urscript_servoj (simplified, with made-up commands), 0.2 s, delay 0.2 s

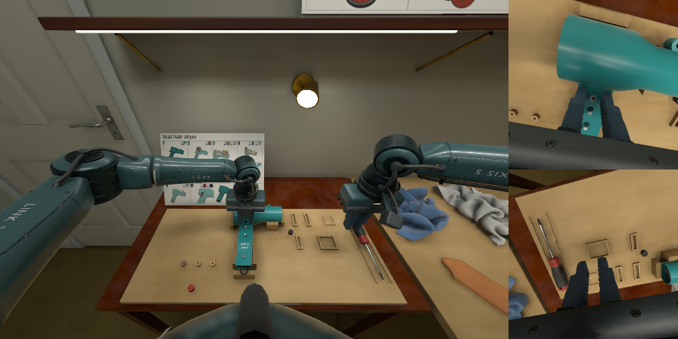R joints 111 62 -115 124 -85 79 -120, 372 -250 913, 1 0 -100, 0 100 0, 14. L joints 84 16 -101 88 -96 79 -107, 454 28 813, 0 3 -100, -1 -100 -3, 21. Torso joints 347. Base. Head 0 38. Camera 116 0 1288, 79 0 -61, 0 -100 0
right: servoj([1.9447, 1.0864, -2.0069, 2.1674, -1.4894, 1.3843, -2.1019])
right: rq_move(223)
left: servoj([1.4685, 0.2809, -1.7604, 1.5408, -1.6733, 1.3807, -1.8688])
left: rq_move(206)
set_torso([0.347])
set_base([0.000, 0.000, 0.0000])
set_head([0.0014, 0.6619])

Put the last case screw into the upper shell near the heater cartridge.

left: servoj([1.5121, 0.3222, -1.7245, 1.6022, -1.6358, 1.4317, -1.6502])
